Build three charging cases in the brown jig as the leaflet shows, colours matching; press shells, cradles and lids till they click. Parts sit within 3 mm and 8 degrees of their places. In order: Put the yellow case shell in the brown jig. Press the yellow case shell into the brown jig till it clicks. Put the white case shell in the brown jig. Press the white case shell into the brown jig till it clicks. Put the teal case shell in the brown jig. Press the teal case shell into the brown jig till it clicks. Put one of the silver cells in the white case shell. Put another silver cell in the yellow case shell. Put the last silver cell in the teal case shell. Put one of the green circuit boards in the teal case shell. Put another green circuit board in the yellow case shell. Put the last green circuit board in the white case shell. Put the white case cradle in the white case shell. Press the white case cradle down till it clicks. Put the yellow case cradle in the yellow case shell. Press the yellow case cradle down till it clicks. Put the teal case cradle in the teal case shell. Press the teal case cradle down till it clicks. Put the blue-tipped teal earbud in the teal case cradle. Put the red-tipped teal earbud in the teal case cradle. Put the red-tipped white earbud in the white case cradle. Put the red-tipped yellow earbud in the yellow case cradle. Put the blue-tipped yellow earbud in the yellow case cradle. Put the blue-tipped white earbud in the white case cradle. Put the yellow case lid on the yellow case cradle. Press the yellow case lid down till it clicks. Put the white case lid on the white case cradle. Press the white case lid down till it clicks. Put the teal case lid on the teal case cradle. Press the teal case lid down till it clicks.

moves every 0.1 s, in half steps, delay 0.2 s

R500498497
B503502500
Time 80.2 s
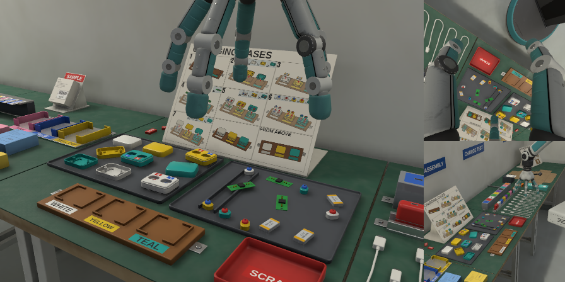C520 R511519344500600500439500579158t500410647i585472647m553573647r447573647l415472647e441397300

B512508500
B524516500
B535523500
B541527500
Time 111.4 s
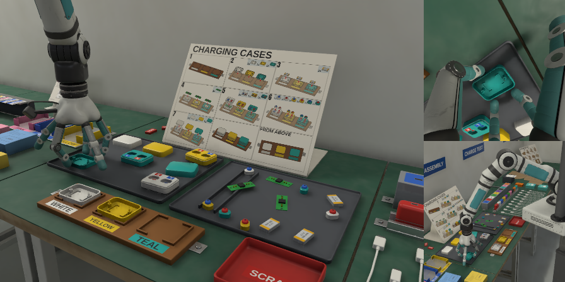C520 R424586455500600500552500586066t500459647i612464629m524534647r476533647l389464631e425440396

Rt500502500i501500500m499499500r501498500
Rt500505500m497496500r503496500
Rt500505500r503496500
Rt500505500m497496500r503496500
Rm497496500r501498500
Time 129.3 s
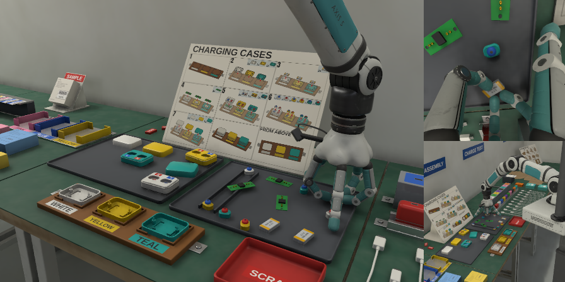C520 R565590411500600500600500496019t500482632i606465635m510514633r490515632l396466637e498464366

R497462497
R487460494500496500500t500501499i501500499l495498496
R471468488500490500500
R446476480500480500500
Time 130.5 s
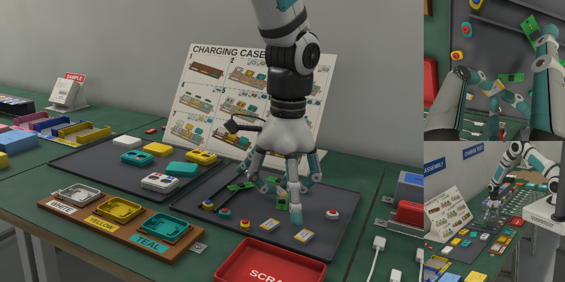C520 R529580398500600500591500541020t500482632i604466637m511514632r489514632l393466635e483431363

R395498462499462502500
R397498463499460502500i505498496m499499500r500499500
R398500462500462503500m499500500
R404504464502464501500m499501500
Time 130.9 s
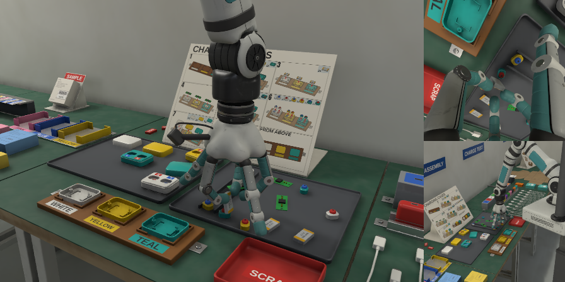C520 R506580391501600500575500566019t500483632i604466637m511513632r489515632l394466635e475423363

R414506468500468500500t500502501i506498494m498499500r502498500l493498494
R437508475499476502500t500504501m497497500r503496500
R461510484499486502500t500504501
R482508493500494500500t500505500m497496500r503496500
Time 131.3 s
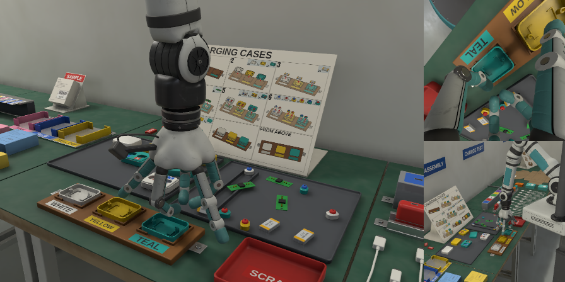C520 R486581384501600500556500583017t500484632i609464633m509513632r490514632l391465633e469420365

R495502496t500505500m497496500r503496500l499499499
Rt500505500m497496500r503496500
Rt500505500m497496500r503496500
Rt500505500m496495501r504495500
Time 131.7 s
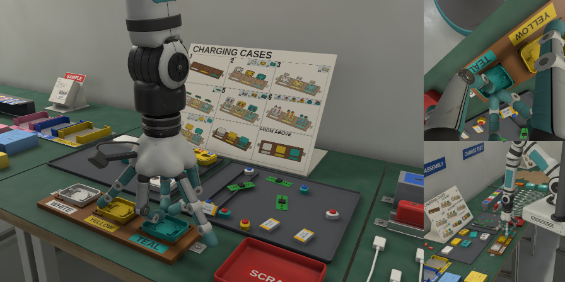C520 R483582383501600500552500585005t500490633i609464633m507508633r493509633l387464629e468420366

R500496500500496500500t500497500i504499496m500502499r500501499
R503494503500490500500
R508492507500480500500t500496499
R514492515500466500500
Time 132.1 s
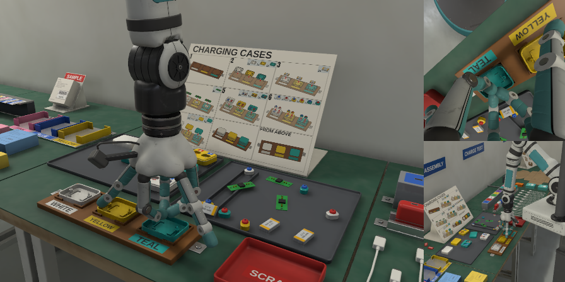C520 R483582383500600500550500586002t500492633i609465633m506506634r493507634l387463629e468420366

R517494523500454500500
R520496526500446500500
R520496526502444501500
R520498526502442501500
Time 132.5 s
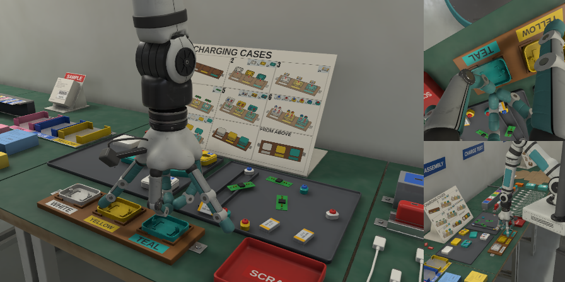C520 R486581387500600499524500597006t500489632i609465633m507509632r493509633l387463629e468420366

R522498527500442500500
R520500526500442500500
R520502526500444500500
R519504524500448500500
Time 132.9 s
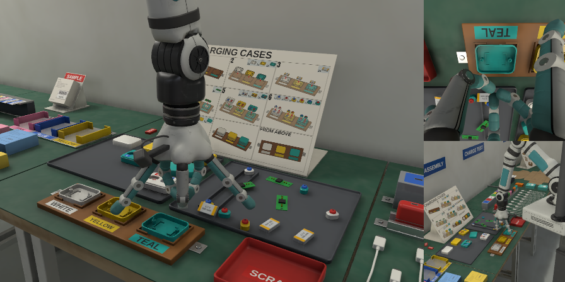C520 R491581393500600500481500598006t500489632i609465633m507509632r493509633l387463629e469422368

R517508520500458500500
R511512512502472501500
R506510505503484500500
R502504501501492498500
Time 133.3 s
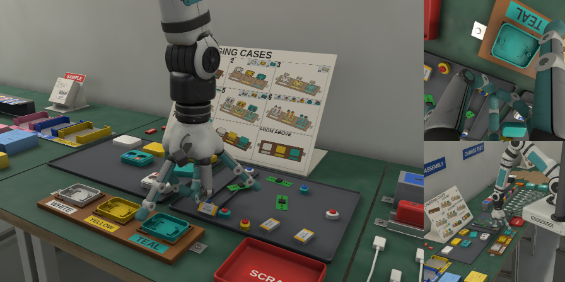C520 R495582398500600499448500586006t500489632i609465633m507509632r493509633l387463629e471426370

hold
hold
hold
R504494495500508500500t500497500m501503500r499503500
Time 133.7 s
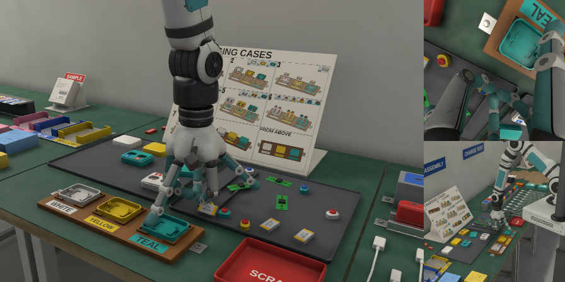C520 R495584399500600500443500582006t500489632i609465633m507509632r493509633l387463629e471426370

R508490494500518500500t500493500m504506500r497506500
R512488492500534500500t500490500m505508500r495508500
R518490492500548500500t500491500m506508500r495508500
R523494491500556500500t500494500
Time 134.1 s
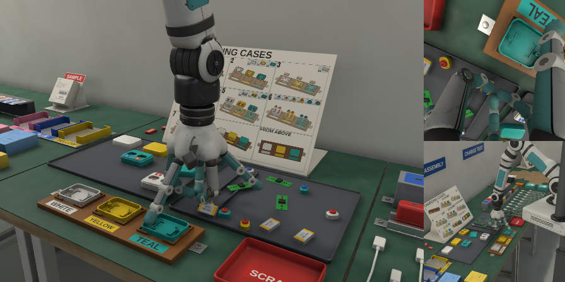C520 R496582399500600500452500588015t500484632i609465633m509512632r491512633l387463629e471425369

R525498490500562500500r498503500
R525498490500564500500
R525498490501562498500
R525498490501562498500
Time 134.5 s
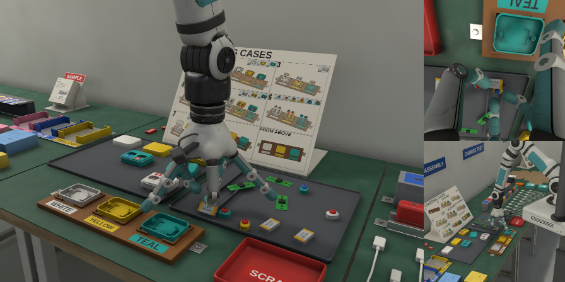C520 R501582397500600500493500600030t500477632i609465633m514519632r487519633l387463629e474426367

R525498490500564500500
R526498488500564500500
R526498488500562500500
R525498490500562500500
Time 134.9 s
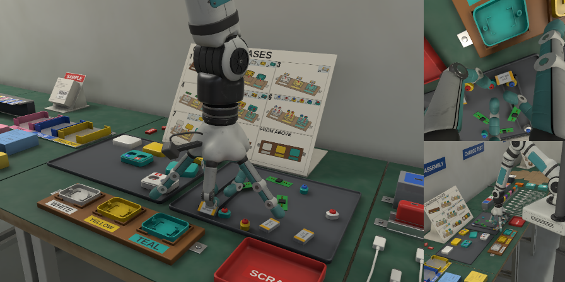C520 R507582395500600500540500592031t500477632i609465633m514519632r487519633l387463629e477426365

R525498490500564500500
R525498490500564500500
R525498490501562498500
R525500490501562498500
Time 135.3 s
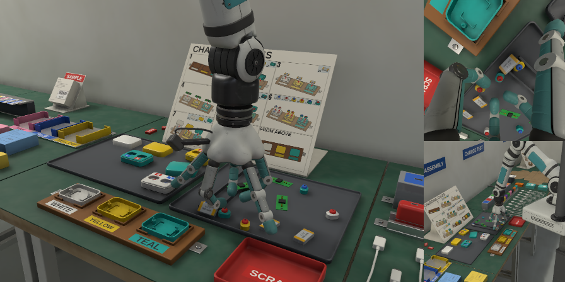C520 R512582394500600500578500563031t500477632i609465633m514519632r487519633l387463629e479427364

R525500490500562500500
R525498490500564500500
R525498490500564500500
R525498490500562500500
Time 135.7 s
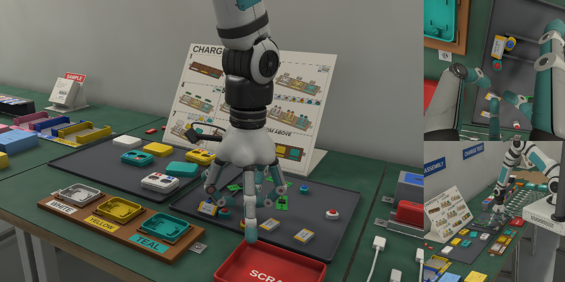C520 R518582392500600500598500520031t500477632i609465633m514519632r486519633l387463629e482429362

R526498488500562500500
R526498488500564500500
R525500490500564500500
R523502491498558499500
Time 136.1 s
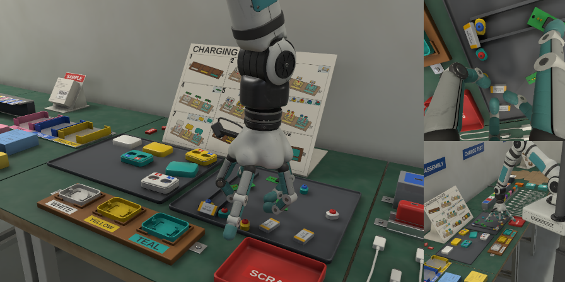C520 R524582390500600500596500473031t500477632i609465633m514519632r486519633l387463629e485430360

R519506490498552499500
R514508493501538498500
R510510495501524498500
hold
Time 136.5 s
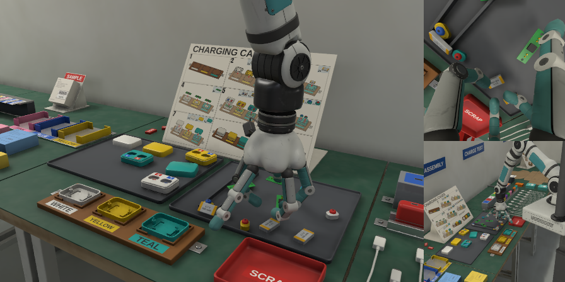C520 R528583388500600499577500436031t500477632i609465633m514519632r486519633l387463629e487432359

R500502497500502500500
hold
hold
R498506499
R497514497
